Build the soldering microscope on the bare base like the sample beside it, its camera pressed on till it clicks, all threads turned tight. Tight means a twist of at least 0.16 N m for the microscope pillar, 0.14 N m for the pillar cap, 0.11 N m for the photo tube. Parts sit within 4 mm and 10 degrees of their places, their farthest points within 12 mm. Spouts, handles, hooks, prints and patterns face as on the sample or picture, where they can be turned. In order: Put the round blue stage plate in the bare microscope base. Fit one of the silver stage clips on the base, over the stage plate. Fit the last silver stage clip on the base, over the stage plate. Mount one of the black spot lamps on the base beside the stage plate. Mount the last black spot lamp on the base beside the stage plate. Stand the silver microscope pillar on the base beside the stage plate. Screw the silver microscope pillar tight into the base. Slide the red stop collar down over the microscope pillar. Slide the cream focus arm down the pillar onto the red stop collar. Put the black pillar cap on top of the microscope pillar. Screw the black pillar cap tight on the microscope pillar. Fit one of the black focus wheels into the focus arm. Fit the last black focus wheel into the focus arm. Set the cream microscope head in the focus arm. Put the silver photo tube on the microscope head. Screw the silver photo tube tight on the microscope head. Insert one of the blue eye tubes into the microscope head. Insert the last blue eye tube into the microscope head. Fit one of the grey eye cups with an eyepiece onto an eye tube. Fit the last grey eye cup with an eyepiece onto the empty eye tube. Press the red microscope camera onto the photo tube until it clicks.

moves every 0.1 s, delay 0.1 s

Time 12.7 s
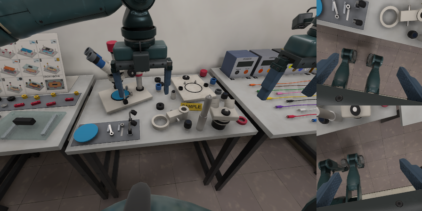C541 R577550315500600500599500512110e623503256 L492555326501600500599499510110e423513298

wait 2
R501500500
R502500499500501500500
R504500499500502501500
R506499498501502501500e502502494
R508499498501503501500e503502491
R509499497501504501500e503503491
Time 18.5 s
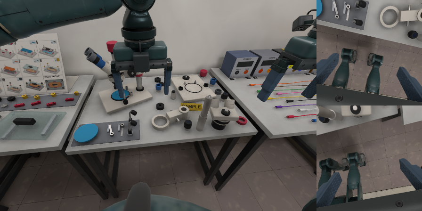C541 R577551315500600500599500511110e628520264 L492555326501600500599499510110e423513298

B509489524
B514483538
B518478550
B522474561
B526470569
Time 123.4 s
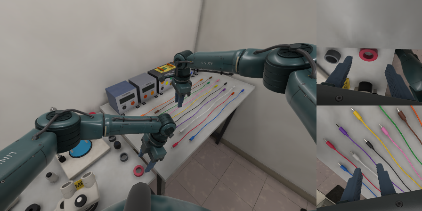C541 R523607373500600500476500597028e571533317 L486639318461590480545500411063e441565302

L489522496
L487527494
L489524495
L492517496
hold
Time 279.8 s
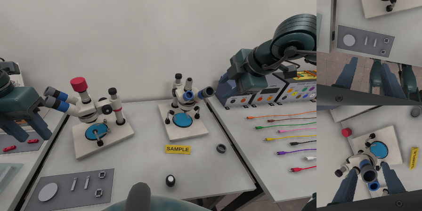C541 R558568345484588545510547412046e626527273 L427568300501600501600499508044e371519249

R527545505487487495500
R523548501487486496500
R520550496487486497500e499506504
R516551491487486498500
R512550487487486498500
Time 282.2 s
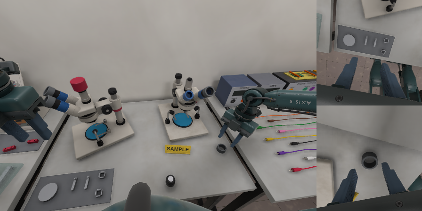C541 R571623332482597487560501420051e621538284 L427568300501600501600499508044e371519249

R495525497
R496523497
R497516498
R498508499
hold
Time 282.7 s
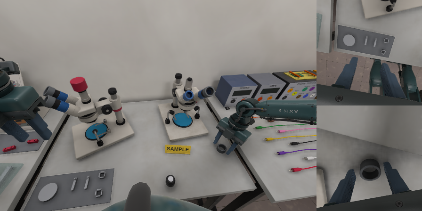C541 R569634331481597487560501420053e619541287 L427568300501600501600499508044e371519249

R500500500
hold
R500500500501500500460
R500500500501500500460
R500500500500500500460
R500500500500500500460
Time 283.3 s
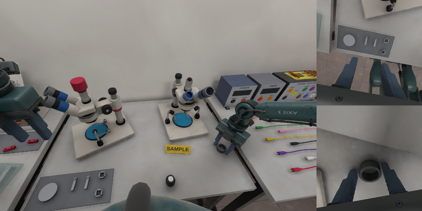C541 R568635330481597487560501420038e619542287 L427568300501600501600499508044e371519249

R500500500500500500490
R500500500500500500490
R500500500500500500490
R500500500
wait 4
R500497500
R500492500
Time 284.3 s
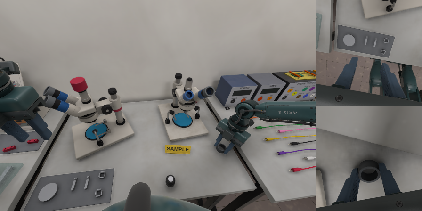C541 R568635330481597487560501420036e619542287 L427568300501600501600499508044e371519249

R498484499500499500500e504498495
R495478496499498500500e506497493
R483473489499496500500
R470471483500494500500
R460474477500493500500
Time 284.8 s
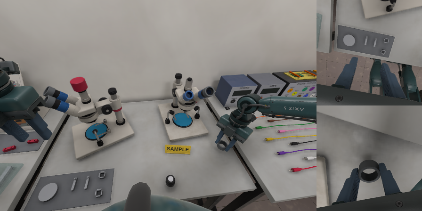C541 R564625328482597486564501423036e621539285 L427568300501600501600499508044e371519249

R456480474500493500500
R454486472499493500500
R454489472499492500500e480492523
R453492472500492500500
R452494472500493500500
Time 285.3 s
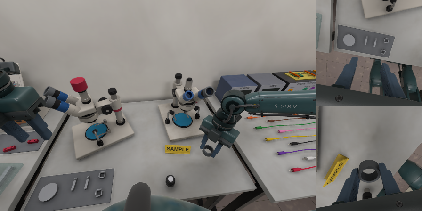C541 R541616314485597484574500432036e613536294 L427568300501600501600499508044e371519249

R452496471500493500500
R453499472500493501500
R453503473500493501500e458500529
R457508474499493500500e457502527
R469512481499495500500
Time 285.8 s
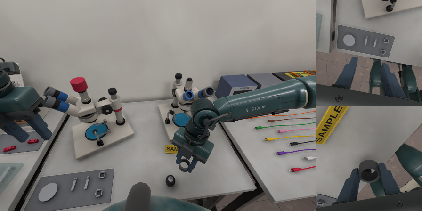C541 R516615299486597482582501442036e593536309 L427568300501600501600499508044e371519249

R483514490500497501500
R494509497500498501500
R499504499
hold
hold
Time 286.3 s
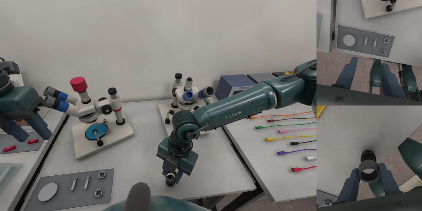C541 R510619294487597481584501446036e588538312 L427568300501600501600499508044e371519249

R500504500
R500508500
R500510500
R500510500
R500510500
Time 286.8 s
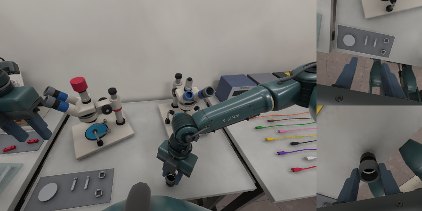C541 R510622294487597480584500446036e587540312 L427568300501600501600499508044e371519249

R500511500
R500513500
R500513500
R501512500
R501511500
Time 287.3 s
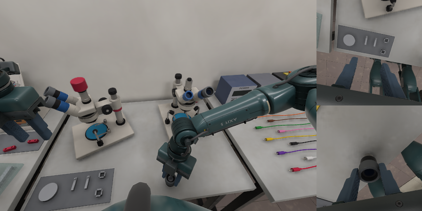C541 R510626295486597481584501446036e586542313 L427568300501600501600499508044e371519250

R501507500
R500503500
R500502500
hold
hold
hold
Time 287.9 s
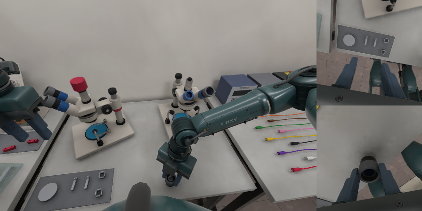C541 R510625294487597480584501446036e587542313 L427568300501600501600499508044e371519249

R500499500
R500494500501500500500
R499485501502499501500
R499476503504499501500e503483498
R496464508507498501500e502474498
R493454514510496502500e501469496
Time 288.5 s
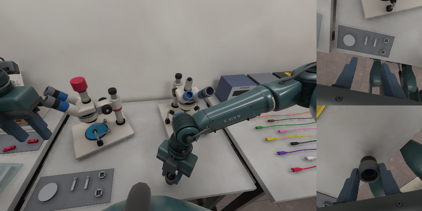C541 R510620295486598483585503447036e587538312 L427568300501600501600499508044e371519249

R491450522511495502500e501467495
R491452528512496502500
R492454533512496502500
R495456535512496501500
R501457537512495501500
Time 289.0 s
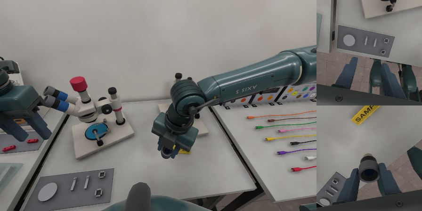C541 R506596307483599502588516455036e588523309 L427568300501600501600499508044e371519249

R506458538513495501500
R513460538513496501500e516484486
R520462537513496500500e520486484
R528466535513496500500e526493481
R535471532513496500500e531498477
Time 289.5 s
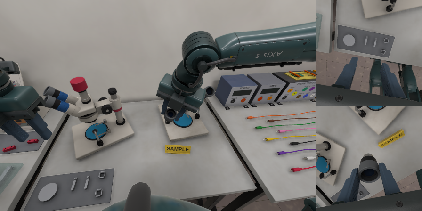C541 R510575326481596523591526467036e595515303 L427568300501600501600499508044e371519249

R540477528512496499500e532504476
R540483525511496499500e531508476
R529494520509497499500
R517502515506499499500
R507504508503499499500
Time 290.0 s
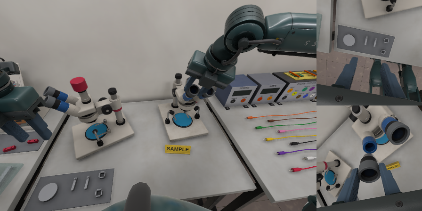C541 R528564341480589541593531479036e610517291 L427568300501600501600499508044e371519249

hold
hold
hold
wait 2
R499501499
hold
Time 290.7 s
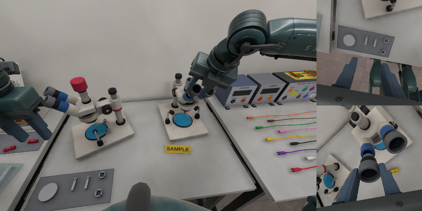C541 R530565343480588543593530481036e612518291 L427568300501600501600499508044e371519249

hold
hold
R500503503
R499507505501500501500
R499509506
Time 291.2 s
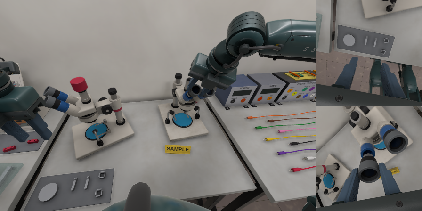C541 R530567343480588543593531481036e611518291 L427568300501600501600499508044e371519249

R499508506
R499508506
R499508507
R499508507
R499507506
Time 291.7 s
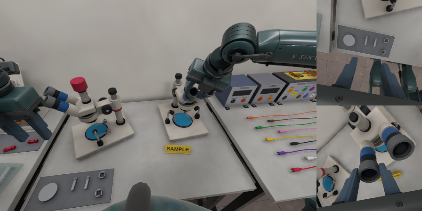C541 R529571347479588543593532481036e611520293 L427568300501600501600499508044e371519249

R499504503
hold
hold
R500501501500500500510
hold
hold
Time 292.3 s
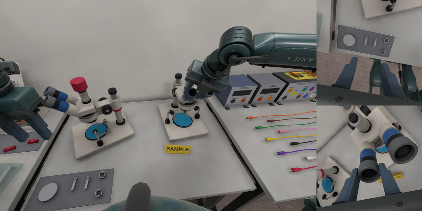C541 R529572348479588544593532481039e610521294 L427568300501600501600499508044e371519249

R500500500
R500498499
R501495497
R503489494499501500500
R506481490498502500500
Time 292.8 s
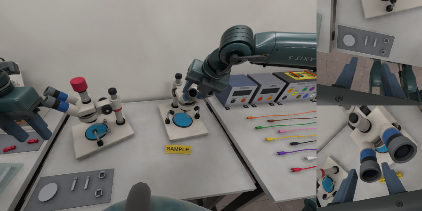C541 R530570347479588543593532481046e611521293 L427568300501600501600499508044e371519249

R515478490495505501500
R530479493492509501500
R543485498489513501500
R550493503488515501500e517505481
R553500506488515501500e514505483
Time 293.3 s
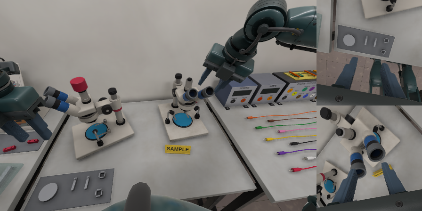C541 R546562345485593533587529460046e617521285 L427568300501600501600499508044e371519249

R554503509488516500500
R554505510488516500500
R554507511489516499500
R554508512489516498500
R553509512489517497500
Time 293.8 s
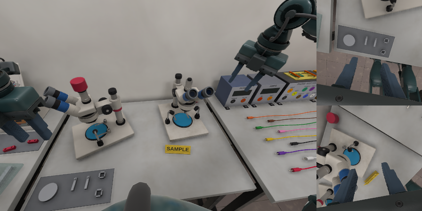C541 R571564349491598519574519435046e621524280 L427568300501600501600499508044e371519249

R552509512490517497500e498499503
R552509513491516496500e496497505
R545507511492514496500
R533506508494511497500
R519504505497506498500
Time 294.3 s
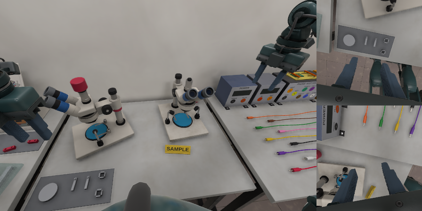C541 R597568356499600502553502415046e620524282 L427568300501600501600499508044e371519249

R508501502
R501500501500501499500
hold
hold
B499498503
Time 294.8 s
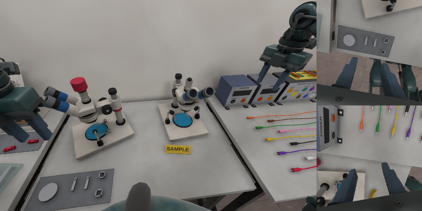C541 R600569357501600501549500413046e619524284 L427568300501600501600499508044e371519249

B497494512
B495489526
B492483541
B489477553
B487472563
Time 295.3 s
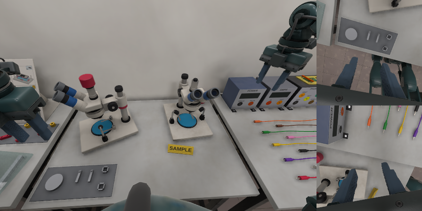C541 R600569357501600501549500413046e619524282 L427568300501600501600499508044e371519252

B486469570
B486467576
R500500500 B485465578
B485465578
B486467575
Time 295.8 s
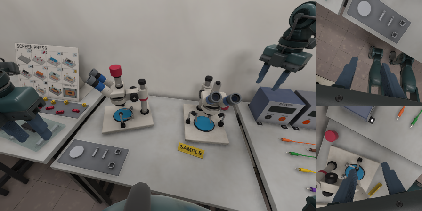C541 R600569357501600501549500413046e619524281 L427568300501600501600499508044e370519254

B488471569
B489474560
B490479549
B492484536
B495490523
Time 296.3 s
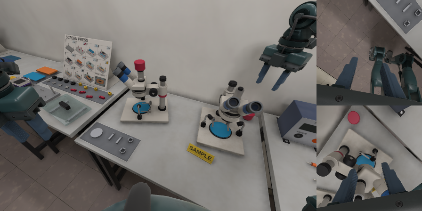C541 R600569357501600501549500413046e619524284 L427568300501600501600499508044e371519249

hold
hold
hold
hold
hold
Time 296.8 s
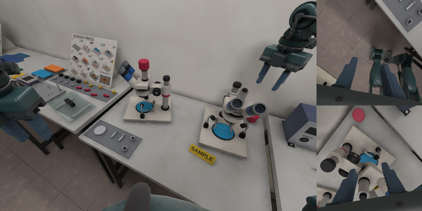C541 R600569357501600501549500413046e619524284 L427568300501600501600499508044e371519249

R505506503501499499519
R510514506501497499500
R516523510502496498500
R520528513503495498500
R521531513503494497500
R521532513503493497500
